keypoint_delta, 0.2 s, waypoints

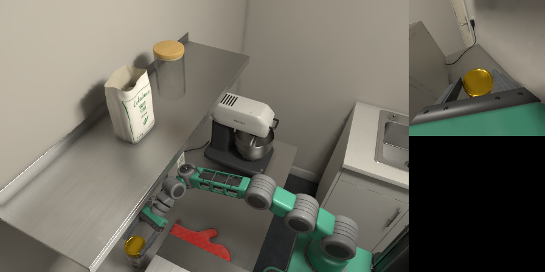R -252 1117 545, -56 52 -65, -76 0 65, 83. Camera 1265, 1 70 72, 100 -1 0

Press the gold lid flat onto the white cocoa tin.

R496499495488513522523513492
